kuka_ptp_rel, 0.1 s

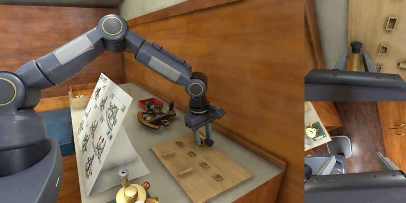R joints 12 -12 5 94 -19 95 -10, 300 -353 395, 0 0 -100, 0 -100 0, 110. L joints 4 60 12 67 -46 49 -47, 652 190 46, 22 6 -97, -94 -25 -23, 42. Torso joints 583. Base. Camera 365 -324 406, 17 92 -34, 98 -19 -3

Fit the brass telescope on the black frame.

L: PTP_REL {A1 0.32, A2 -0.05, A3 0.29, A4 0.01, A5 0.27, A6 -0.13, A7 -0.30}
L: GRIP(1.6)
